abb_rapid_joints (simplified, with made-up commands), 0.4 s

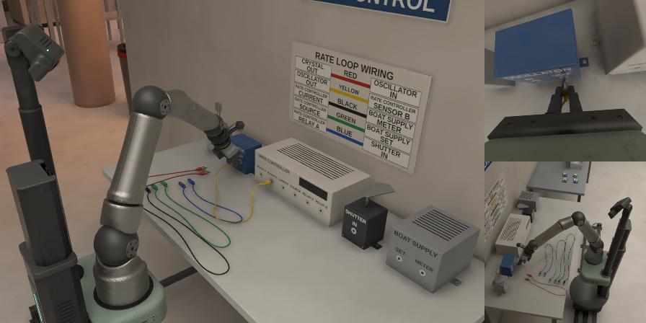R joints -26 26 0 100 -11 24 38, 613 260 54, 49 16 -86, -1 -98 -19, 12. Torso joints 366. Base. Camera -281 -996 846, 53 71 -46, 80 -60 0
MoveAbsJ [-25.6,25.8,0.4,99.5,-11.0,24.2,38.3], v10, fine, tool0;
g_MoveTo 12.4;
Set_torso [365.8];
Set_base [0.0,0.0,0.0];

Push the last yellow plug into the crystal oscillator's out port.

MoveAbsJ [-24.3,27.7,1.2,96.5,-10.4,25.2,36.8], v30, fine, tool0;
g_MoveTo 0.0;
